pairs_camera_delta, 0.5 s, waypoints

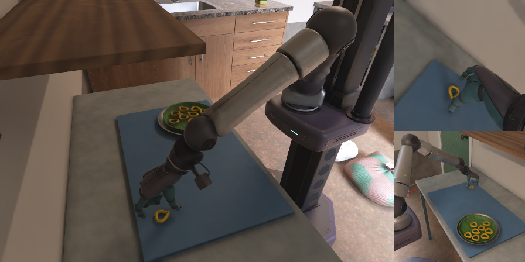R -93 201 655, 1 81 59, -96 18 -23, 50, tips 15 1 124, 15 88 122, 6 43 74, -10 40 66, -21 39 60. Base. Camera 586, -1 -81 -59

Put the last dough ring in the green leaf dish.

position x=-10 y=+8 z=+6 rotation rx=-0.5 ry=-0.2 rz=+0.3 grip=-20 thumb thumb_x=+1 thumb_y=+11 thumb_z=-10 index index_x=+2 index_y=-22 index_z=-15 middle middle_x=+0 middle_y=+0 middle_z=+0 ring ring_x=+0 ring_y=+0 ring_z=+0 little little_x=+0 little_y=+0 little_z=+0 | base forward=+0 left=+0 turn_left=+0.0
